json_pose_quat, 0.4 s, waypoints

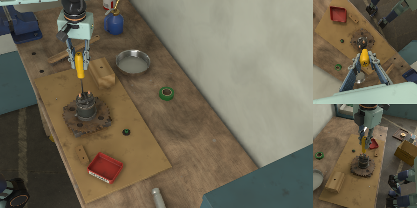R 468 86 282, -1 -1 -100, -85 52 0, 26. Camera 225 -786 1125, 35 55 -76, 89 -46 8
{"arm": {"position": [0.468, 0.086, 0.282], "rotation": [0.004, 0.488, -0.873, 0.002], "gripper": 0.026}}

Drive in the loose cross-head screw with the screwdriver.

{"arm": {"position": [0.468, 0.086, 0.288], "rotation": [0.004, 0.720, -0.694, 0.000], "gripper": 0.000}}
